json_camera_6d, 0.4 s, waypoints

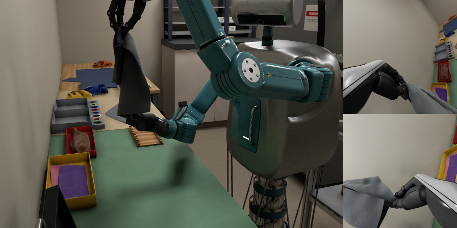R -111 5 994, -32 -23 -92, -95 3 32, 0, tips 15 40 125, 25 49 125, 5 47 126. L -128 -222 876, -32 83 46, 81 49 -31, 0, tips 16 -40 123, 22 -54 125, 4 -53 124. Base. Camera 589, 0 -95 -31
{"right": {"position": [-0.111, 0.005, 0.994], "rotation": [0.044, -0.974, 0.224, -0.947, 0.031, 0.320], "gripper": 0.000, "thumb": [0.015, 0.040, 0.125], "index": [0.025, 0.049, 0.125], "middle": [0.005, 0.047, 0.126]}, "left": {"position": [-0.128, -0.222, 0.876], "rotation": [0.484, -0.272, 0.832, 0.814, 0.490, -0.313], "gripper": 0.000, "thumb": [0.016, -0.040, 0.123], "index": [0.022, -0.054, 0.125], "middle": [0.004, -0.053, 0.124]}, "base": [0.000, 0.000, 0.000]}

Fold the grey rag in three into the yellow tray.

{"right": {"position": [-0.111, 0.005, 0.995], "rotation": [0.041, -0.976, 0.215, -0.953, 0.027, 0.302], "gripper": 0.000, "thumb": [0.017, 0.064, 0.116], "index": [0.020, 0.036, 0.120], "middle": [0.005, 0.040, 0.122]}, "left": {"position": [-0.129, -0.221, 0.876], "rotation": [0.484, -0.272, 0.832, 0.814, 0.490, -0.313], "gripper": 0.000, "thumb": [0.017, -0.056, 0.116], "index": [0.020, -0.042, 0.120], "middle": [0.005, -0.049, 0.122]}, "base": [0.000, 0.000, 0.000]}
